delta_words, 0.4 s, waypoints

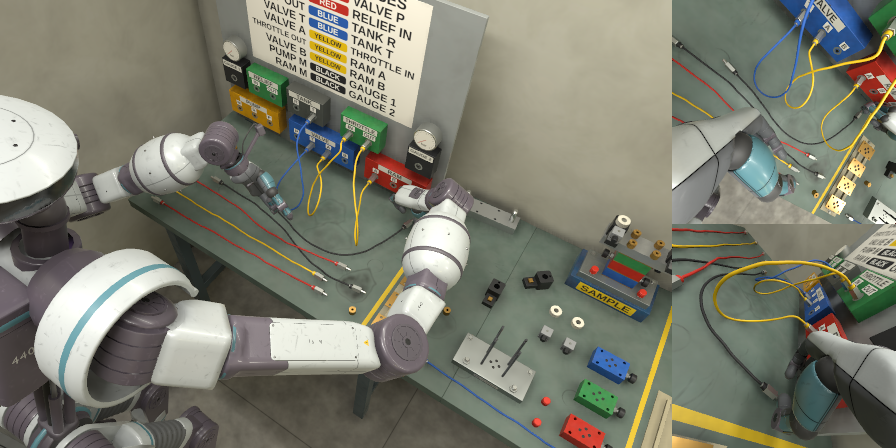R 238 1224 935, 15 96 21, -72 -4 69, 15, tips 24 33 133, 26 83 135, 8 54 93. L -112 1100 847, 66 40 -63, 5 -86 -50, 16, tips 22 -32 153, 23 -83 155, 9 -54 93. Base. Camera 2067, 1 80 59, 100 -2 0

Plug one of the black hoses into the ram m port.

R right 4 down 42 away 3 cw 1 tipright 1 open 1t500500501i500500500m500500500 L right 0 close 1t500501500i500500500m500500500 B500500500
